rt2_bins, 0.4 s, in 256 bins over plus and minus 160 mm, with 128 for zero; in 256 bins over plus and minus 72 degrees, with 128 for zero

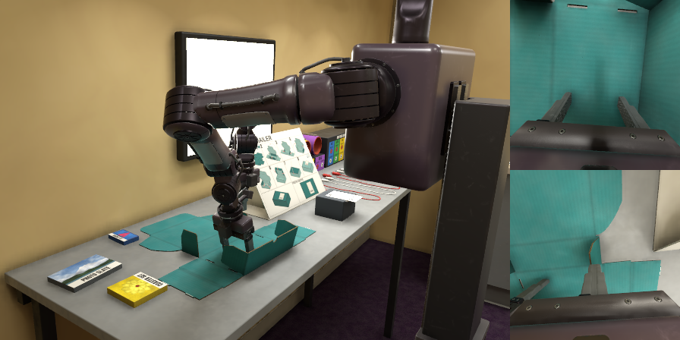R 561 -95 1010, 1 0 -100, -2 -100 0, 0. L 456 49 937, 0 -26 -97, -100 1 0, 80. Base. Camera -257 914 1474, 59 -77 -25, -79 -61 3

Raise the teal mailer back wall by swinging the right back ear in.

0 138 117 145 128 134 128 185 126 106 140 125 128 128 0 128 128 128
